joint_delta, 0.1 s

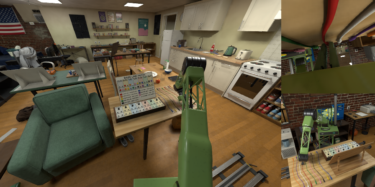R joints 17 56 87 -30 87 -21, 747 -336 808, -77 -28 -57, 34 -94 0, 9. Torso joints 554. Base. Head -2 35. Camera 28 192 1493, 82 -3 -57, -3 -100 0

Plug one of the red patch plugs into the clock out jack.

R500495500500505497491 B500500500 E499500
